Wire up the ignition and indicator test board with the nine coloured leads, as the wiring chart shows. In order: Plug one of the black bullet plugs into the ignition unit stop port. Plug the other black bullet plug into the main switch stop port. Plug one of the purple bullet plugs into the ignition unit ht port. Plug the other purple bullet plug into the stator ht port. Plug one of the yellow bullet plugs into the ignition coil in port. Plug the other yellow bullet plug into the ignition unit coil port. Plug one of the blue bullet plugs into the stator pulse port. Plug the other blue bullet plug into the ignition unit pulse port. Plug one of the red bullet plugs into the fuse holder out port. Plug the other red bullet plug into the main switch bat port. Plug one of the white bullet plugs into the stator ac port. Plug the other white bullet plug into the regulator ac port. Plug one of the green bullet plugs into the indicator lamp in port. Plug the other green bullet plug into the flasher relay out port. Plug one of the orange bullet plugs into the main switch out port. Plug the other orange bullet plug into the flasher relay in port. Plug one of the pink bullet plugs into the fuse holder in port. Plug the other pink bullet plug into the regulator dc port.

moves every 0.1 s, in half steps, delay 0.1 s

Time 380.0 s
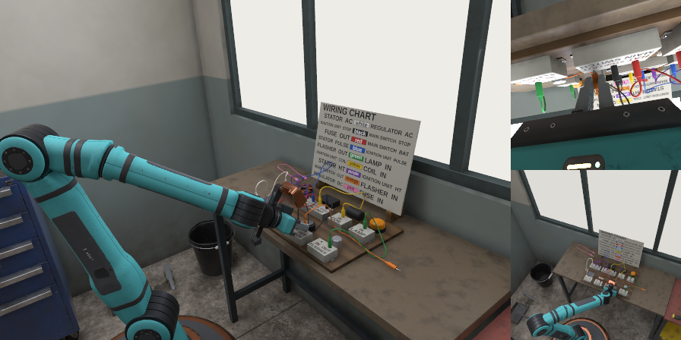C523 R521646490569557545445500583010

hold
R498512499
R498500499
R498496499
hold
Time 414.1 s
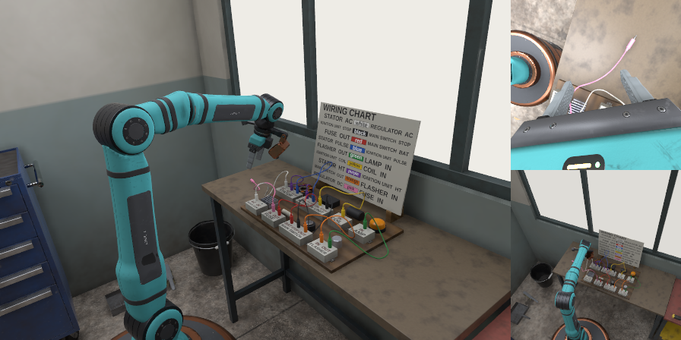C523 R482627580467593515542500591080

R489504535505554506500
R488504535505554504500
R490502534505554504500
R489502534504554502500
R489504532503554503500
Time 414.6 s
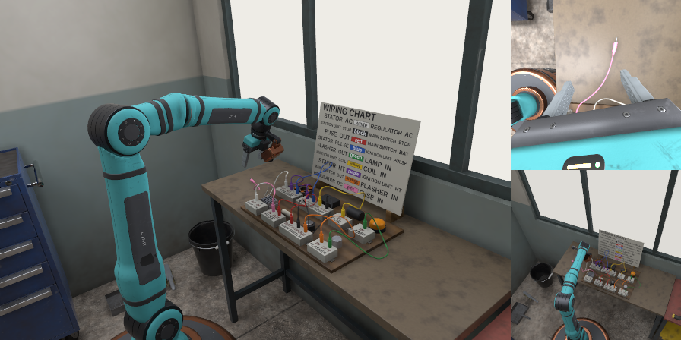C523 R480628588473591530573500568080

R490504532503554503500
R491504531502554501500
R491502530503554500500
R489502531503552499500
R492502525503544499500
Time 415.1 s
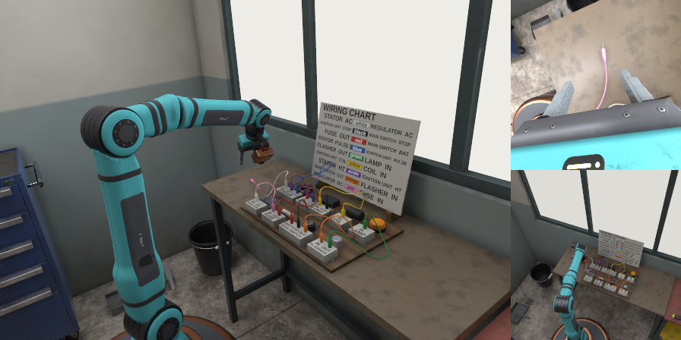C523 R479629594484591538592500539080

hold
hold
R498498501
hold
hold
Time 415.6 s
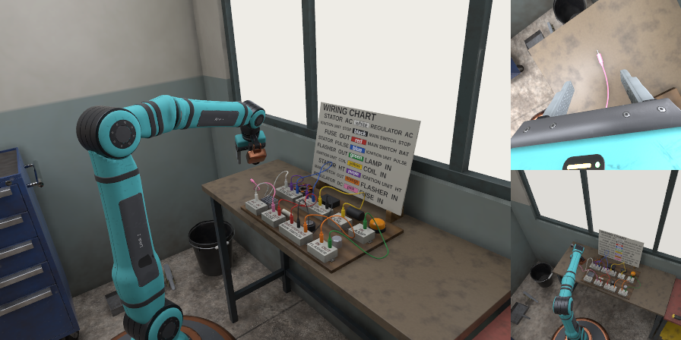C523 R478630596489591541596500527080

hold
R498526516506496502460
R497552532512490503460
R497578547517486507460
R499588554519484508469
R498590552521486507500
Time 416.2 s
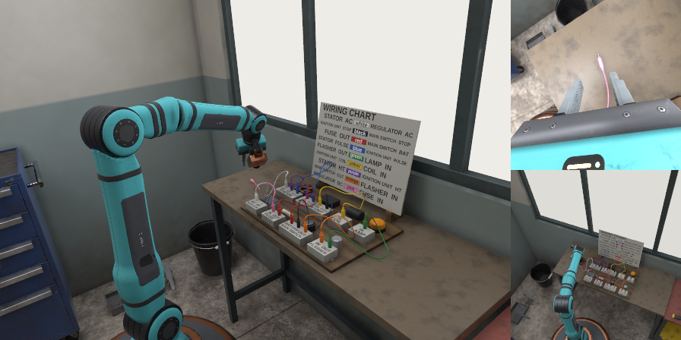C523 R478637601485588545595500532029

R496592549519486507500
R496586539515488506500
R497578529511492504500
R498560516
R497544507
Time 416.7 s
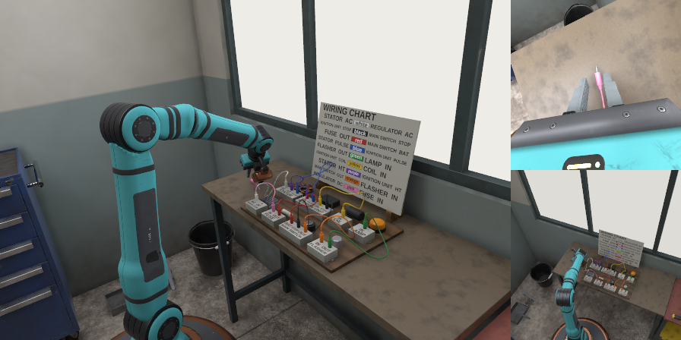C523 R478654609478582552592500539026

R497526501
hold
hold
R498500499500500500474
hold
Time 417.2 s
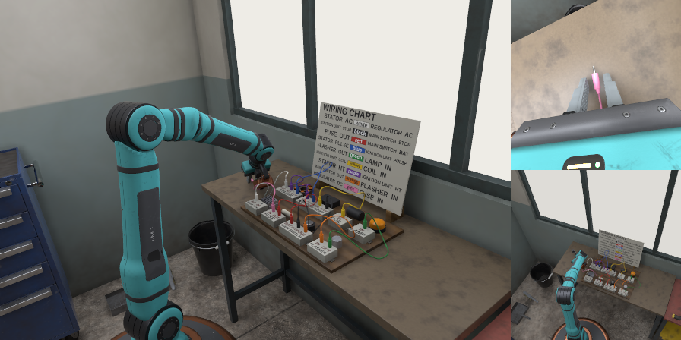C523 R478659609477582553592500540026

hold
hold
R499494497
R501486498
R502472496
R501454492
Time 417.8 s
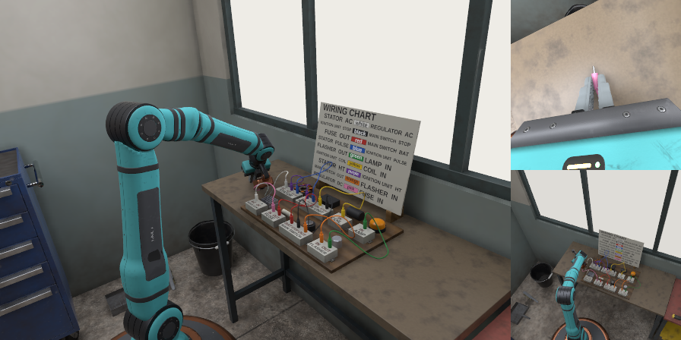C523 R478657609477582553592500539009

R502444490
R502452490
R501468494
hold
hold
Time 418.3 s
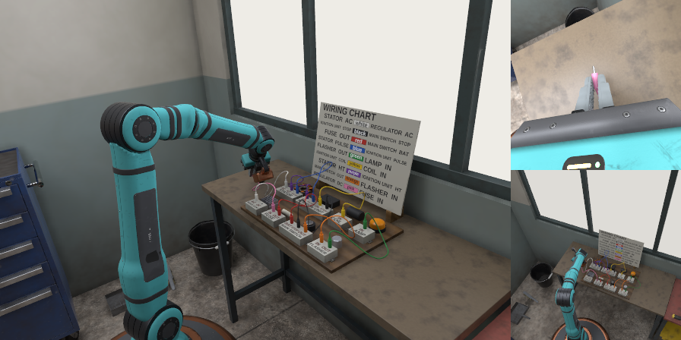C523 R478650608477582553592500539009

hold
hold
R499462497
R500428496499496497500
R502410481492488494500
R504416465481476489500
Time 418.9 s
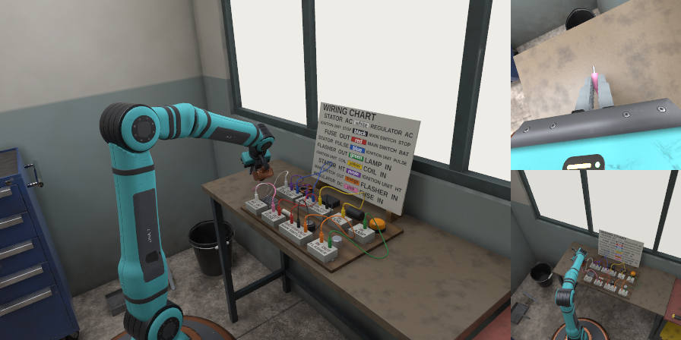C523 R478645608477582552592500540009

R506438452473468486500
R509458444468462483500
R509472441466460479500
R510478441467460478500
R509480441469460474500
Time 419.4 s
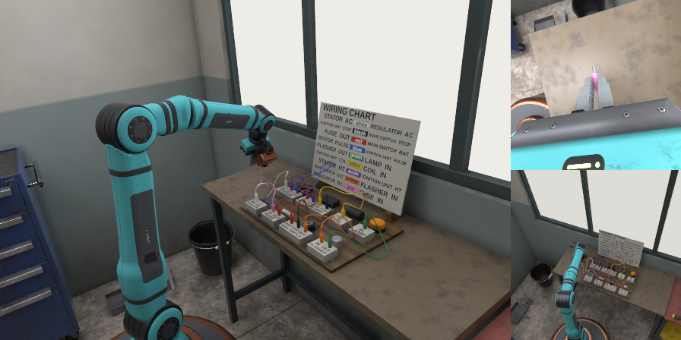C523 R480635599477592533581500558009

R507480440471460473500
R509480440470460470500
R508478439471460470500
R508480439472460468500
R508478440475460469500
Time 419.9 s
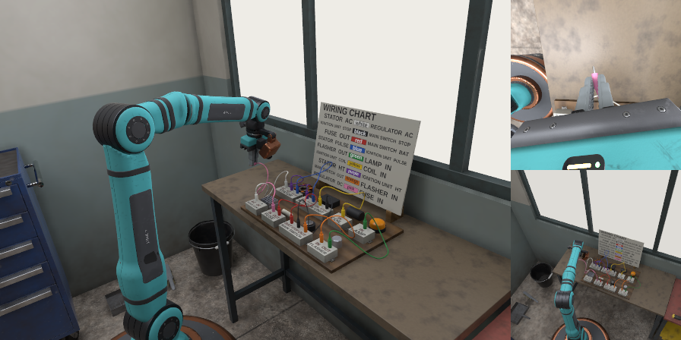C523 R482631588489599510564499577009

R509478440479460466500
R509476440480460465500
R508476441482460464500
R508476441482460464500
R509474440484460463500
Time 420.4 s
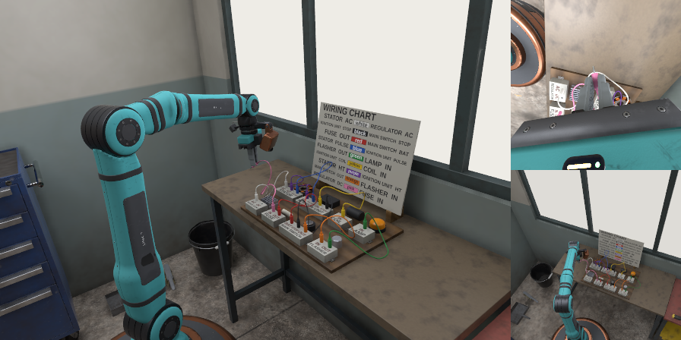C523 R483628579507600497544499590009

R507474440486460462500
R508472440490460461500
R507474439492460461500
R508474440494460460500
R507474440496460460500
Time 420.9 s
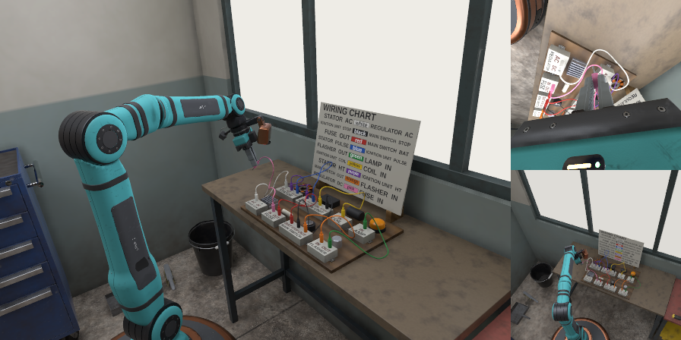C523 R485624568532595494519500598009

R508478440498460460500
R507482439501458460500
R508488440503458460500
R507494438505460460500
R507502438507460460500
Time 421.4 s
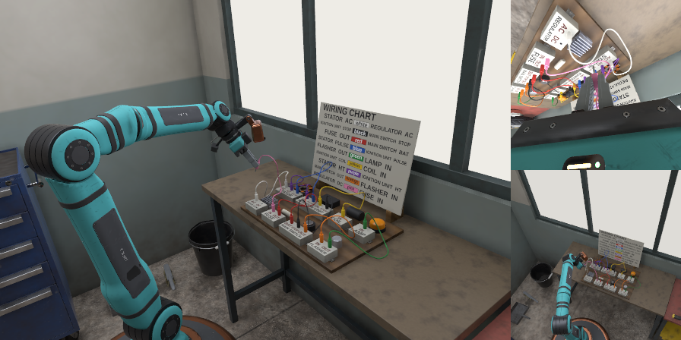C523 R487620557555583505492500600009

R508510439509460461500
R507522438511460461500
R508536440511460462500
R504560449511466468500
R503582461509474475500
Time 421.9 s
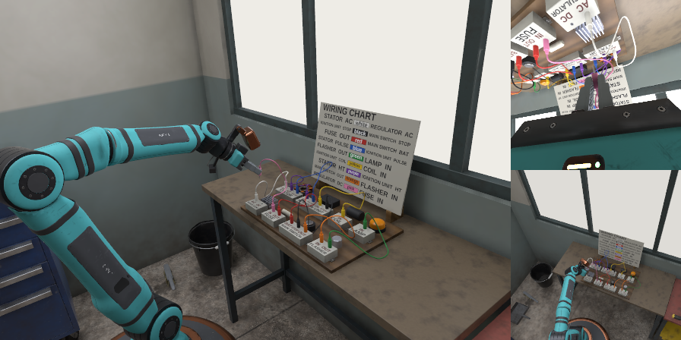C523 R489624545571565527465500594009

R499588476506484485500
R499582487
R499556493
hold
hold
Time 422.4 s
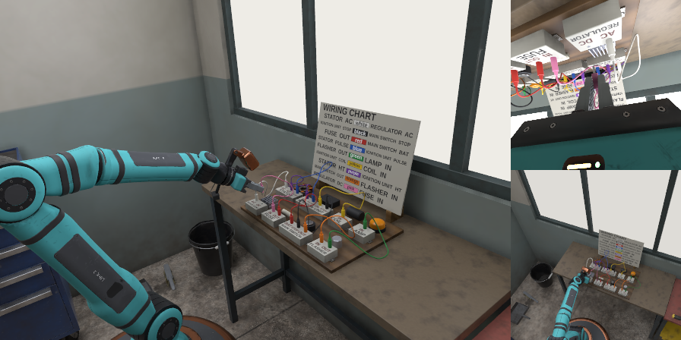C523 R489637541574557536456500590009

R498502499
hold
hold
R495510497
R491520496501500498500
R491528496
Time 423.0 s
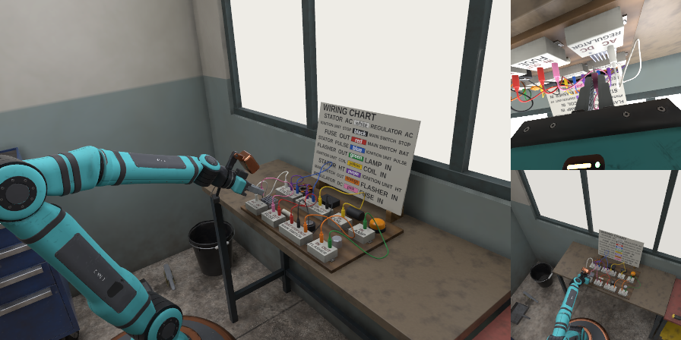C523 R489639541574557536456500590009

R493528496
R497526496
R499526497
R501524498
R501524498
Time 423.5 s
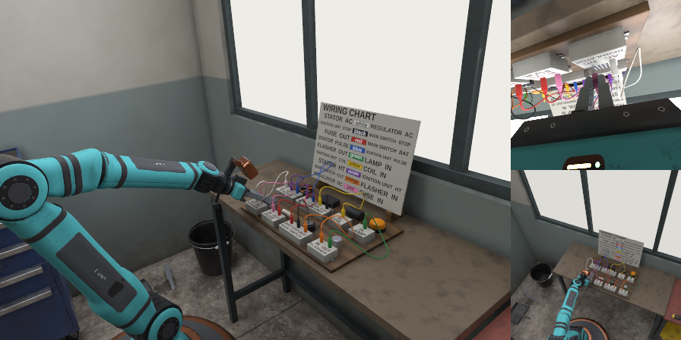C523 R488645540574556536456500590009

R498526499
R498526499
hold
hold
R500504500
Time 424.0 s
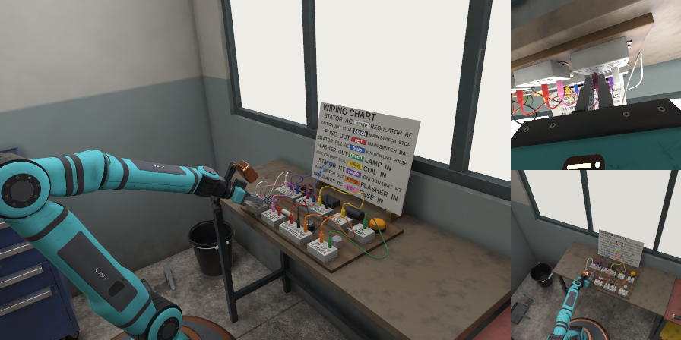C523 R488648540575556536456500590009

R500498500
R500496500
hold
hold
hold
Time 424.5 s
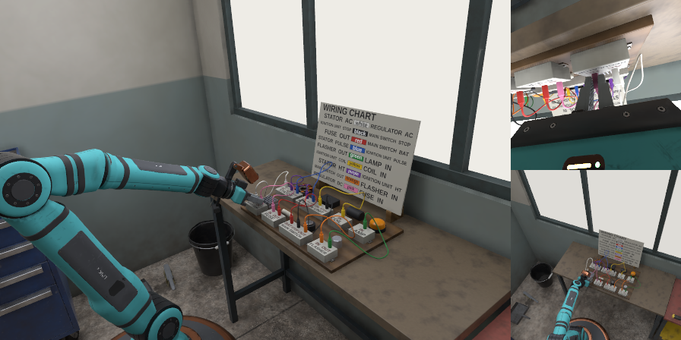C523 R488648540574557536456500590009

hold
R500496500503500499511
hold
hold
hold
R490486493500500500500
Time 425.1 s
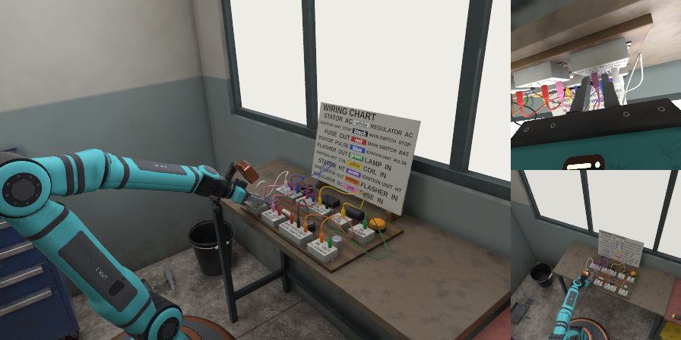C523 R488647540574556536456500590020

R476466486
R467434477
R470404470499498502500
R477390451499496502500
R488394425498494504500
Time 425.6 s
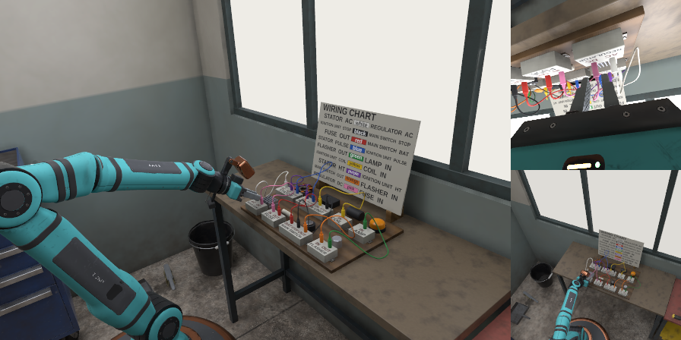C523 R484638537574557536456500590020

R492412403497492505540
R495430390497492505540
R496444390497490505540
R496450396497492505528
R497454401497492505500
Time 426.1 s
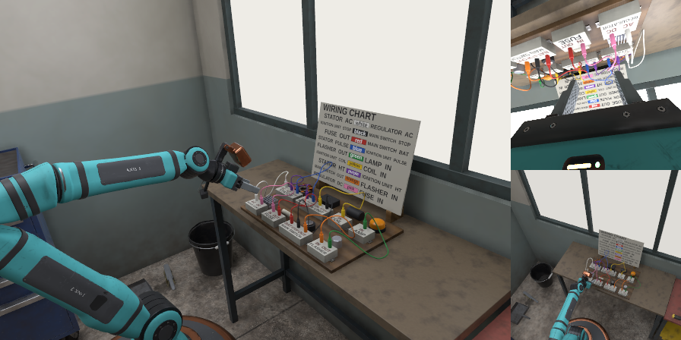C523 R483623519570560539452499588079

R497458407495492504500
R498462411496492502500
R498464416496492502500
R500464418498494503500
R501466423498494503500
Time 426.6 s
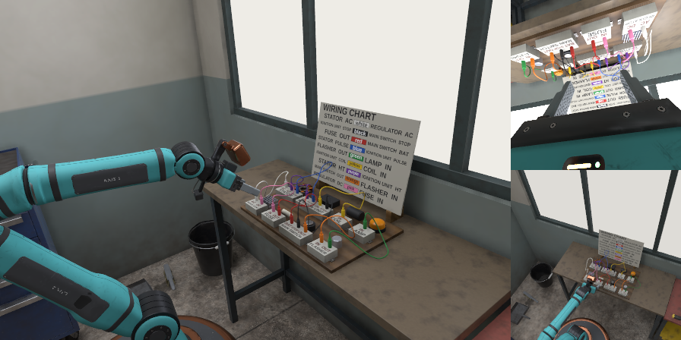C523 R482616502566562541447500585080

R500472432498494503500
R501480451
hold
hold
hold
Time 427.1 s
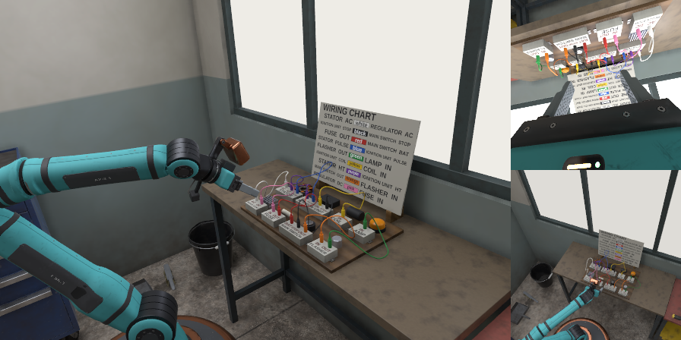C523 R482612492564564543444500583080

hold
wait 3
R504500498
R506500499
hold
hold
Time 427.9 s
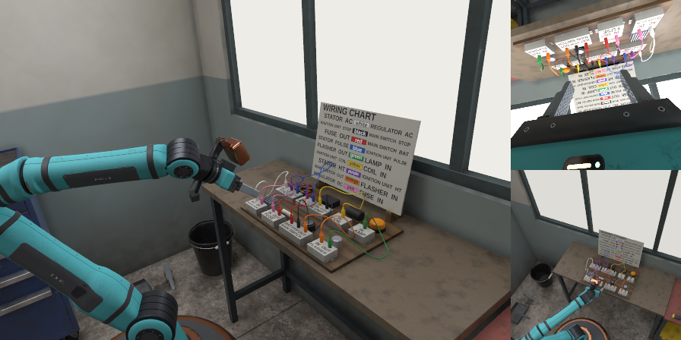C523 R482612492564564543445500583080

hold
R501500498
hold
hold
hold
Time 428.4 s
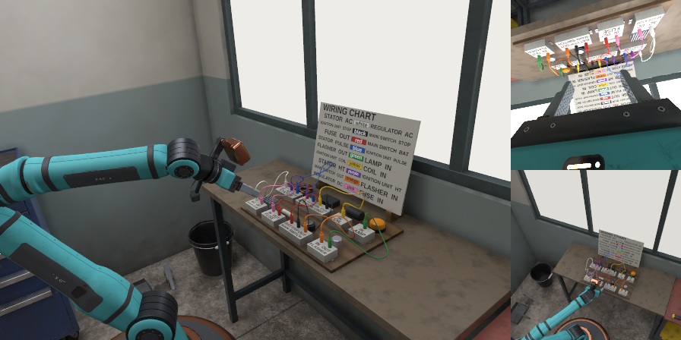C523 R482612492564564543445500583080

hold
hold
hold
hold
hold
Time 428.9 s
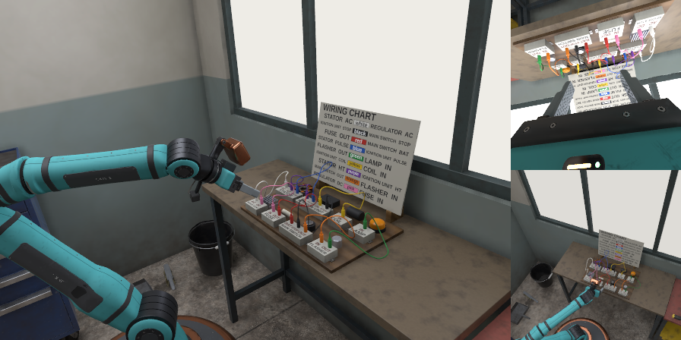C523 R482612492564564543445500583080

done
